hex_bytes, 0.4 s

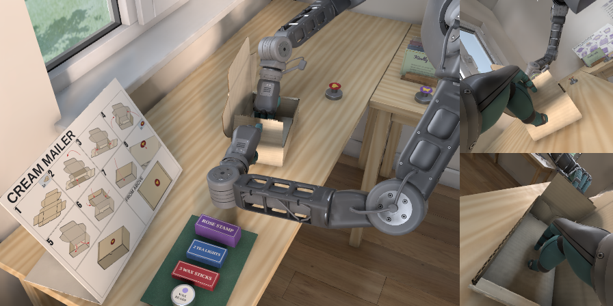R 93 856 1089, -1 100 -1, -29 -1 -96, 15, tips 15 25 124, 15 68 126, 6 43 74, -10 41 66. L 49 780 926, 22 66 72, -19 75 -63, 38, tips 15 -10 124, 15 -82 126, 6 -43 75, -10 -40 66. Base. Camera 873, -2 66 75, 100 2 0

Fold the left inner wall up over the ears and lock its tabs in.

800800800800800800C7B8008008008008008008008008008008008007FE77D9AC5027EE805B3E7FF7C98007FF833800800800800800800800800800800
